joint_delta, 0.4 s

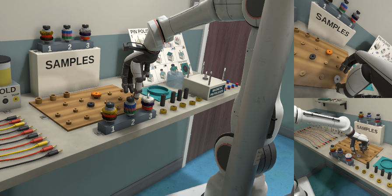R joints -3 -3 117 -17 35 3, 604 37 61, -1 -1 -100, 100 -6 -1, 49, tips 21 32 177, 34 102 178, 8 102 178, -14 57 92, -31 57 81. Torso joints 394. Base. Camera -360 558 463, 80 -49 -36, -49 -87 10

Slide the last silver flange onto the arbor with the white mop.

R499500511499482513500t500500500m500499500r500500501l501499502
